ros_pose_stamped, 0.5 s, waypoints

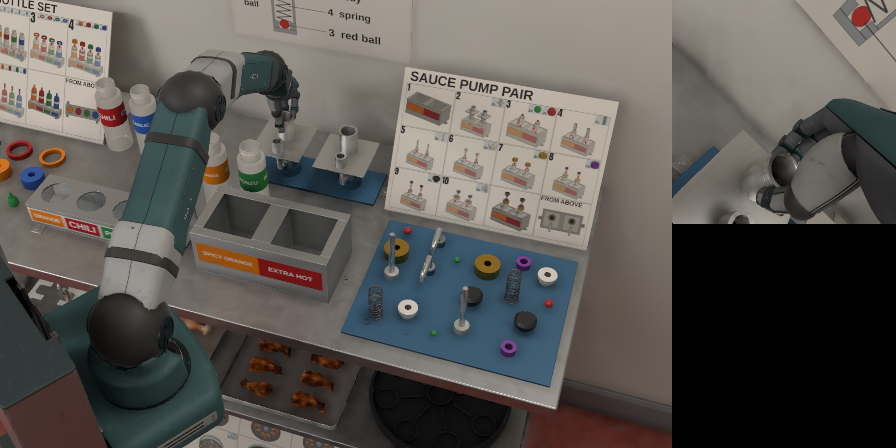R 628 460 142, 0 0 -100, 79 61 0, 30, tips 15 22 124, 21 67 126, 4 67 125. Base. Camera -166 -826 1350, 41 57 -71, 80 -61 -3
pose: {position: {x: 0.6283, y: 0.4599, z: 0.1419}, orientation: {x: 0.440, y: 0.898, z: -0.001, w: 0.000}}
gripper: {position: 0.0300}
thumb: {thumb_x: 0.0150, thumb_y: 0.0223, thumb_z: 0.1243}
index: {index_x: 0.0214, index_y: 0.0674, index_z: 0.1257}
middle: {middle_x: 0.0039, middle_y: 0.0671, middle_z: 0.1250}
base: {forward: 0.0000, left: 0.0000, turn_left: 0.000}

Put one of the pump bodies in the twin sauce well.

pose: {position: {x: 0.6271, y: 0.4446, z: 0.2026}, orientation: {x: 0.446, y: 0.895, z: 0.000, w: 0.000}}
gripper: {position: 0.0153}
thumb: {thumb_x: 0.0179, thumb_y: 0.0522, thumb_z: 0.1152}
index: {index_x: 0.0207, index_y: 0.0472, index_z: 0.1188}
middle: {middle_x: 0.0046, middle_y: 0.0588, middle_z: 0.1220}
